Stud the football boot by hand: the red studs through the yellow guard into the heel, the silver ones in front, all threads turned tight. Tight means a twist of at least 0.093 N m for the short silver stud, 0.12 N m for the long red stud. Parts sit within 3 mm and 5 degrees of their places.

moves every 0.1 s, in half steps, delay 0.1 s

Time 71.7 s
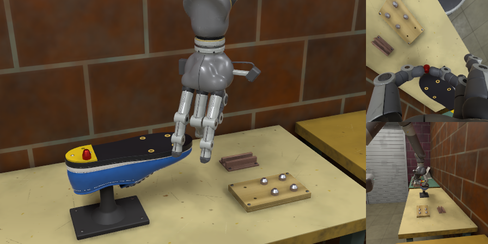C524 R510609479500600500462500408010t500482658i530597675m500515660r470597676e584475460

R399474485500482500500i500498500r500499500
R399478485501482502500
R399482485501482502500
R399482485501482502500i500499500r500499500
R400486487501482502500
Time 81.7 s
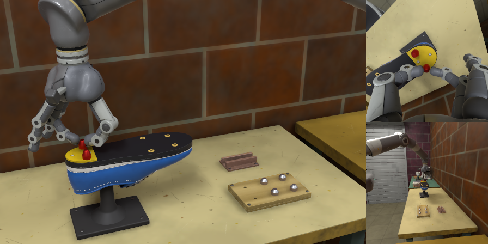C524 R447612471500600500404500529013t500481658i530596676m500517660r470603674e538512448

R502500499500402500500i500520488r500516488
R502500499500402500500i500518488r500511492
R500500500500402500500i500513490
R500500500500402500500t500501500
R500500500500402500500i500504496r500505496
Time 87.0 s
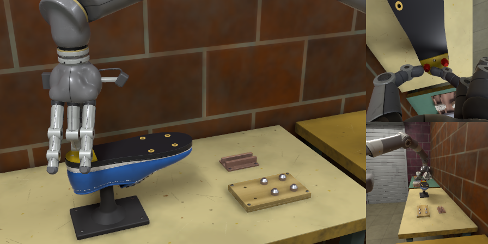C524 R447612471500600500500500400014t500481658i530622659m500518661r470621660e541514455

hold
R500500500r500501499
hold
R500502500
hold
hold
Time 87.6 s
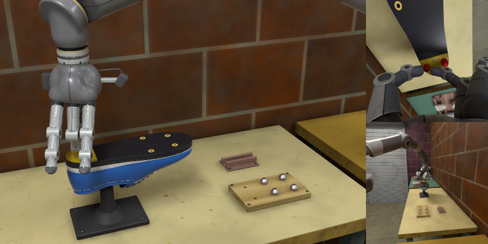C524 R447612471500600500499500400014t500481658i530622659m500518661r470625657e541515455

Ri500504496
hold
R502500499500504500500t500505500i500503498m500494500
R502500499500510500500
R500498500500534500500t500500499
R499500498500570500500t500501499m500497498
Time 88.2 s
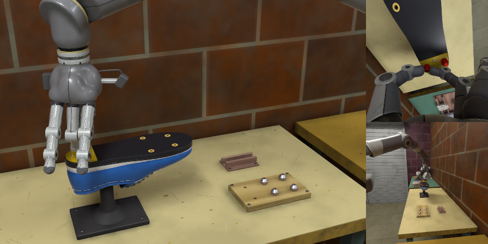C524 R447612471500600500492500400009t500482659i530624658m500515661r470625657e541514455

R500500500500592500500t500504497i500496503m500493495r500495504e498496495
R501500502500598500500t500508496i500493506m500490494r500493506
R501500502500598500500i500492506m500489493r500493506
R500500500500598500500t500508496i500492506m500488493r500492506
R500500500500598500500i500492506r500492506
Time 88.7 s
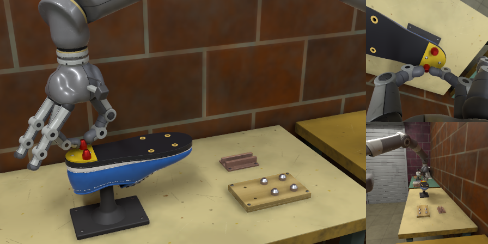C524 R447612471500600500418500443009t500482658i530617663m500515661r470618662e539513452

R500500500500596500500i500492505r500492506
R500500500500596500500i500492505r500492505
R500500500500598500500i500492505r500492505
R500500500500598500500i500492505r500492505
R500500500500598500500i500492504r500492505e500496491
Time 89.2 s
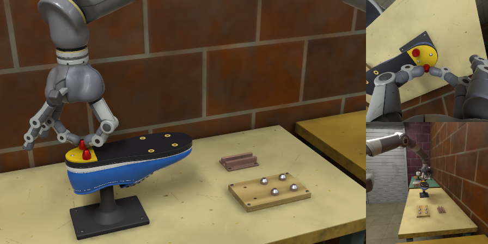C524 R447612471500600500406500533009t500482658i530606671m500515661r470606671e538512448

R500500500501574502500i500491504r500493504
R500498500501534502500
R500498500500508500500
hold
hold
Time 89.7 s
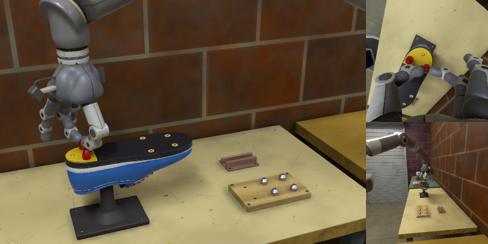C524 R447612472500600500429500570009t500482658i530596675m500515661r470599675e537511447

R500500500500492500500t500504498m500494497
R500500500500478500500t500500499m500499500
R499500498500446500500t500498500m500502500
R499500498500416500500t500497500m500503500
R502500499500404500500
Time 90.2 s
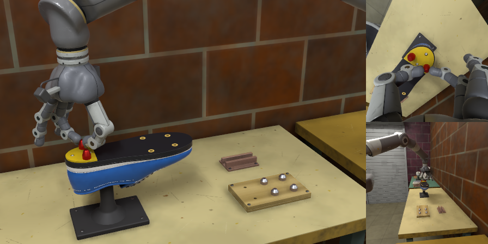C524 R447612471500600500411500546011t500481658i530596675m500515661r470599675e538512447

R503500501500404500500i500502499m500502500r500502499
R500500500500402500500t500500499i500512494r500511494
R500500500500402500500t500501500i500516491r500516490
R502500499500402500500t500501500i500520488r500515490
R502500499500402500500i500517489m500500499r500512491
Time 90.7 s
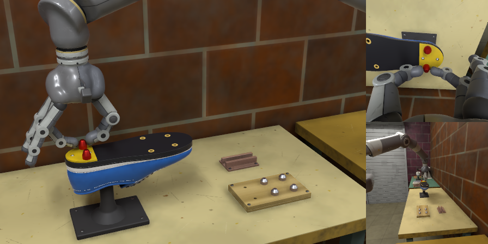C524 R447612471500600500411500455015t500480658i530608669m500518661r470610668e539513451

R500500500500402500500i500513491r500511491
R501500502500402500500r500509493
R500500500500402500500i500503497
R502500499500410500500e506506515
R500500500500444500500
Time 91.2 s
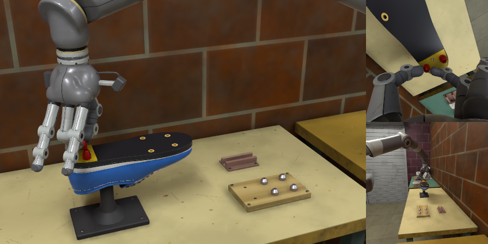C524 R447612471500600500475500403014t500480658i530623658m500518660r470624658e540514454

R501500502i500504497
hold
Ri500503497
Rt500504500i500501499m500496500
R500500500501508502500t500505500m500495500
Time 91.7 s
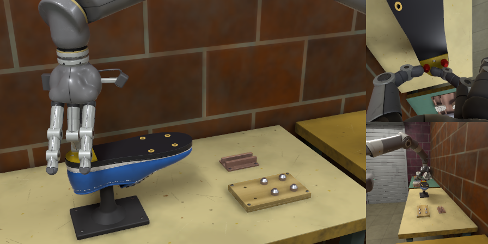C524 R447612471500600500499500400014t500480658i530625657m500518660r470624657e540515455

R499500498501520502500t500505500
R499498498500552500500t500500499m500499499
R499500498499584498500t500502497i500497502m500495497r500499501
R500500500500596500500t500505496i500493506m500491495r500495504
R500500500500598500500t500508495i500493506m500489494r500491507
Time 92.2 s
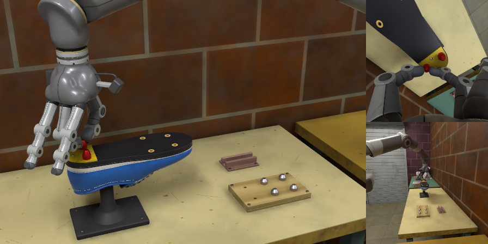C524 R447612471500600500453500412010t500482658i530623658m500515660r470624658e540514454

R500500500500598500500i500492506r500492506
R500500500500598500500i500492506r500492506
R502500499500598500500i500492506r500492505e499496494
R502500499500598500500i500492505r500492505
R502498499500598500500i500492505r500492505
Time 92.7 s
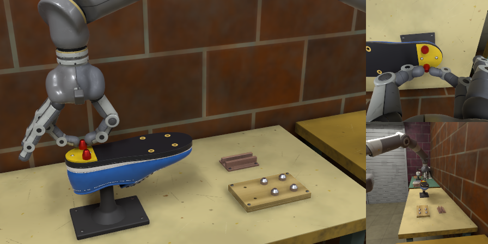C524 R447612471500600500401500487010t500482658i530612667m500515660r470611667e539513450

R500498500500596500500i500492505r500492505
R500500500500596500500i500492505r500492505
R502500499500590500500i500492504r500492504
R500500500500556500500i500494503r500493503
hold
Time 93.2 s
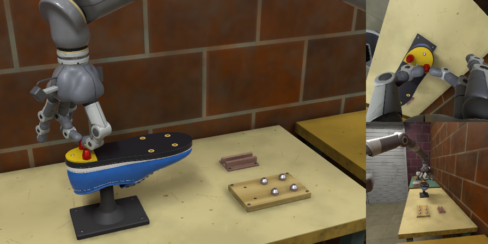C524 R447612472500600500426500567010t500482658i530599674m500515660r470599674e537512447

R499498498500502500500i500496502r500496502
hold
Rt500506497i500498501m500491496r500499501
R499500498501492502500t500502499i500501499m500497499r500501499
R499500498501478502500t500499500i500502499m500501500
R499500498500446500500t500498500m500502500
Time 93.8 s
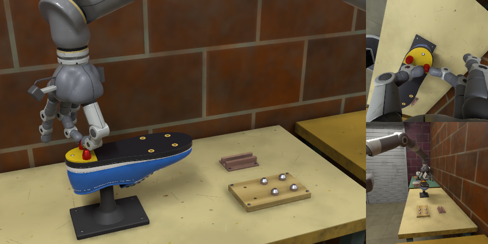C524 R447612472500600500427500568010t500482658i530595676m500515660r470595676e537511446

R499500498500416500500
R501500502502404499500t500498500
R503498501502404499500m500501500
R500500500500402500500i500509495r500510495
R500500500500402500500i500517490r500519490
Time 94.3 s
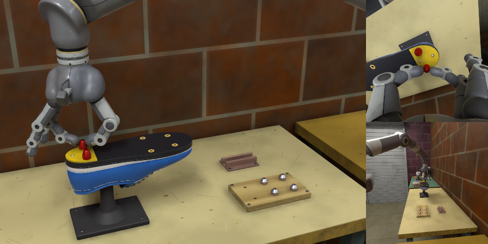C524 R447612471500600500400500501013t500480658i530597675m500517660r470596675e538512449

R501500502500402500500t500501500i500516490r500518490
R502500499500402500500i500516489r500515490
R502500499500404500500i500512491r500511491e504510520
R500500500502402499500i500509493r500509493
R501500502502402499500i500505496
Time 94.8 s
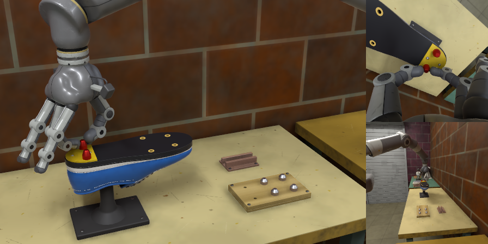C524 R447612471500600500441500419013t500480658i530619662m500517660r470618662e540514453

R502500499500410500500
R500500500500444500500i500501499
hold
Rr500500499
Ri500501499
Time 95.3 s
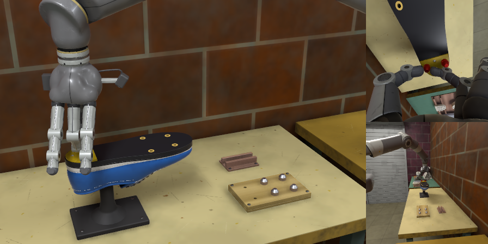C524 R447612471500600500500500400013t500481658i530624658m500517660r470624658e541515455

Rt500504500m500496500r500501499
R502498499500508500500t500505500m500495500
R502498499500520500500t500505500m500495500
R501500497500552500500t500501499m500498499
R499502498500584500500t500504497i500496504m500493496r500500499
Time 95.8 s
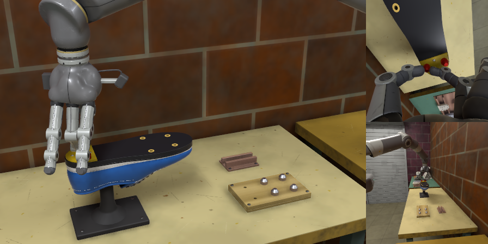C524 R447612471500600500495500400010t500482659i530624657m500515661r470622660e541514455

R500502500498596501500t500506495i500493506m500489493r500496504
R500500500498598501500t500507495i500493506m500489493r500492506
R500500500500598500500t500508495i500492506m500488493r500492506
R500500500500598500500i500492506r500492506
R500500500500598500500i500492506r500492505e497498493
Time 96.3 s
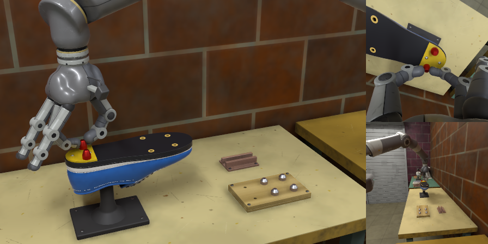C524 R447612471500600500418500442010t500482658i530617663m500515660r470615665e539513452

R500500500500598500500i500492505r500492505
R500500500500598500500i500492505
R500500500500598500500i500493504r500494504
R502500499500598500500i500492504r500494503
R502500499500592500500
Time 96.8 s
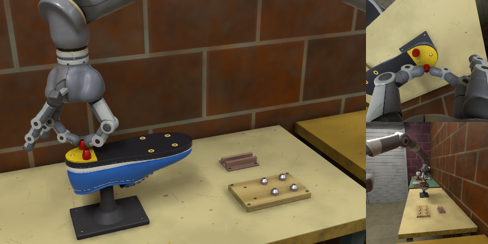C524 R447612471500600500405500533010t500482658i530605671m500515660r470605672e538512448

R500500500500556500500i500494503r500499500
Ri500494503r500497501
R500500500500502500500
Rr500496502
Rr500496501
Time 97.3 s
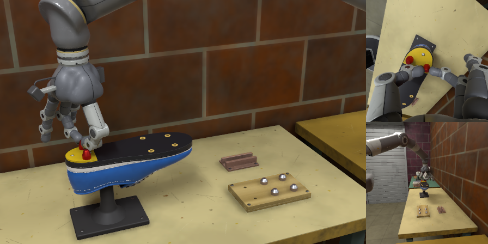C524 R447612471500600500428500570010t500482658i530597676m500515660r470599675e537512446

R500500500500496500500t500506497m500491495r500498501
R500500500500484500500t500502499m500497499r500501500
R500500500500466500500t500499500i500501500m500501500r500503499
R499500498500438500500t500498500m500502500
R501500497500414500500t500497500e510504522
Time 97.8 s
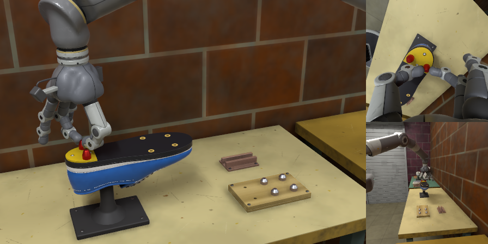C524 R447612471500600500420500560010t500482658i530595676m500515661r470597676e537512447

R502500499500404500500t500498500m500502500
R502500504500402500500t500499500i500509495r500509495
R500500500500402500500i500515491r500517490
R499500498500402500500t500501500i500517490r500518489
R502500499500402500500i500516489r500516489
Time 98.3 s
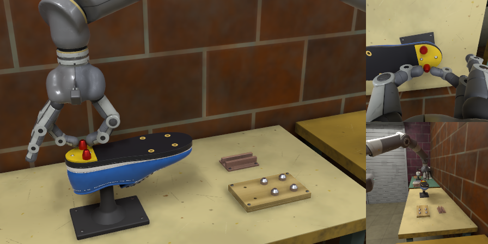C524 R447612471500600500401500484015t500480658i530600674m500517661r470602673e539513451

R501498502500402500500i500514489r500511491
R500498500500402500500i500510492r500508493
R500500500500402500500i500507494
R502502499500408500500e506508515
R502500499500444500500
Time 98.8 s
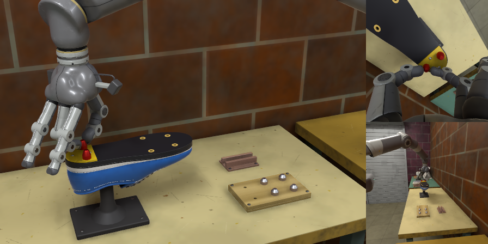C524 R447612471500600500455500411014t500480658i530623659m500518661r470623659e540514454

R500500500500482500500
hold
R500500500
R501500502500504500500t500504499m500495499
R500500500500516500500t500505499
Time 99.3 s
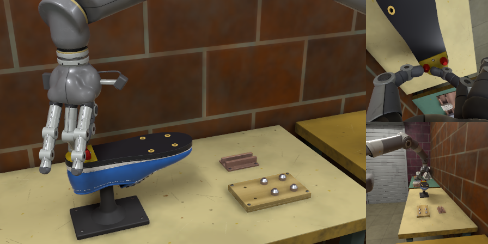C524 R447612471500600500489500401014t500480658i530624657m500518661r470624657e541515456

R500500500500534500500m500495500
R500500500500566500500t500501499m500498499e490486474
R499500498500594500500t500503497i500496503m500494496r500497503e483478451
R499500498500604500500t500505496i500493506m500489493r500493506
R500500500500604500500t500507496i500492506m500488494
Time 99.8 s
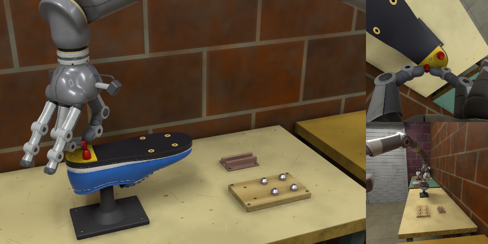C524 R447613471500600500443500418010t500482658i530624658m500515660r470624658e539513450

R501500502500602500500t500508496i500492506r500492506
R501498502500602500500i500492506r500492506
R501500502500604500500i500492505r500492506
R501500502500604500500i500492505r500492505
R502500499502602499500i500492505r500492505
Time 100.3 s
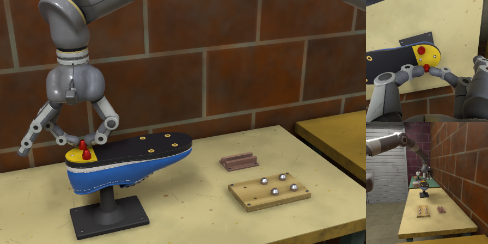C524 R447612471500600500400500493010t500482658i530613666m500515660r470613666e537511445

R502500499502602499500i500492505r500492505
R502500499500574500500i500492504r500492505
R500500500500532500500i500492504r500493504
R500500500500506500500i500493504r500496502
hold
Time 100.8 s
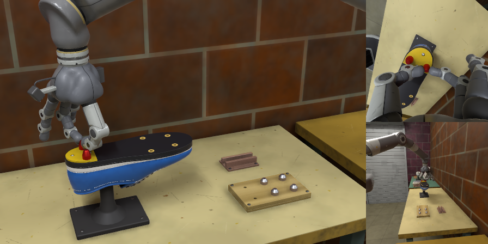C524 R447612472500600500429500570009t500482658i530600673m500515660r470600674e535511441

Rm500489494r500499500
R500500500500490500500t500503498i500500499m500495497
R500500500500476500500t500499500i500502498m500500501r500501500
R500500500500448500500t500498500m500502500
R502500499500418500500t500497500i500502499m500503500
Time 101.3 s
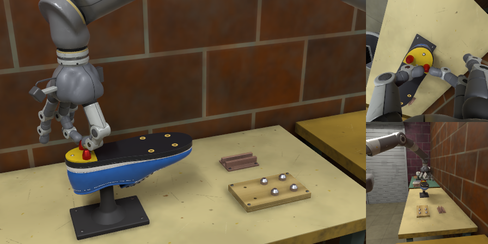C524 R447612471500600500423500563010t500482658i530596675m500515660r470598675e535511441

R502500499500402500500t500498500
R500500500500396500500
R500500500500396500500i500510495r500509494
R500500500500398500500t500501500i500514492r500513492
R500498500500398500500i500520488r500514491
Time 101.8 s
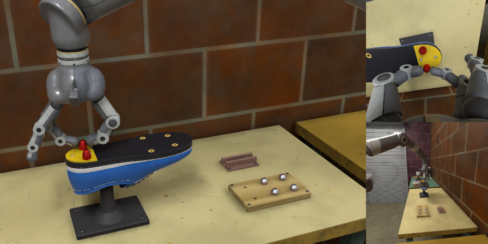C524 R447613471500600500401500488015t500479658i530598674m500517660r470600675e537511446

R500498500500398500500i500517489r500515489
R502500499500398500500i500512491r500512491
R502500499500400500500i500506495r500510492e507508521
R500500500500408500500i500503497
R501500502500444500500i500502498r500502498
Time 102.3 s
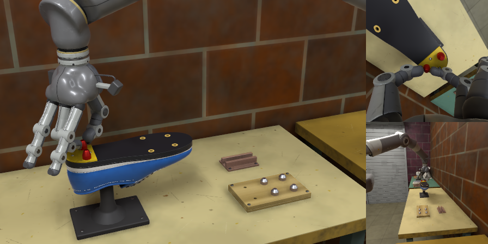C524 R447612471500600500455500411014t500480658i530621660m500517660r470621660e539512450

R500500500500480500500
Ri500501499
Rr500503497
R500500500500504500500t500504500m500495500r500503497
R500500500500516500500t500505500
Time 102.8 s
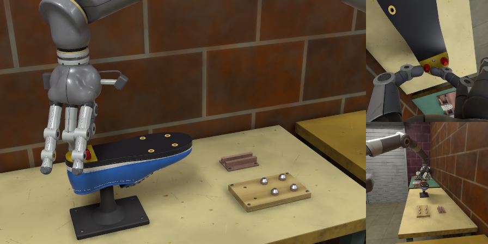C524 R447612471500600500489500401014t500480658i530624657m500517660r470622660e539513452

R502500499500534500500t500505500m500495500
R502500499500564500500t500501499m500498499e490490478
R499500498500590500500t500503497i500496504m500493496r500501499
R499500498500602500500t500505495i500493506m500489493r500497503
R500500500500604500500t500507495i500493506m500488493r500493505
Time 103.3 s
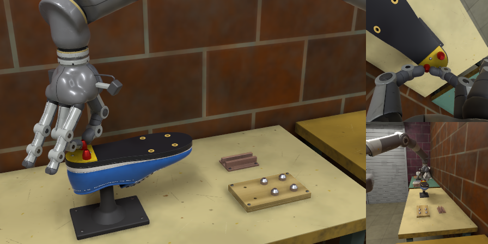C524 R447612471500600500453500412009t500483659i530624657m500515661r470621660e538512448

R500500500500604500500t500508495i500492506m500488493r500492506
R500500500500602500500i500492506r500492506
R501500502500602500500i500492506r500492505
R501500502500602500500i500492505r500492505
R501500502500602500500i500492505
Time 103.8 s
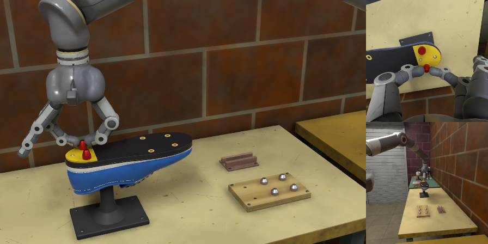C524 R447613471500600500400500501009t500482658i530612667m500515660r470610669e536511443

R500500500500604500500i500492505r500494504
R502500499500580500500i500492505r500494503
R502500499502536499500
hold
R500500500500500500500i500499500r500497501
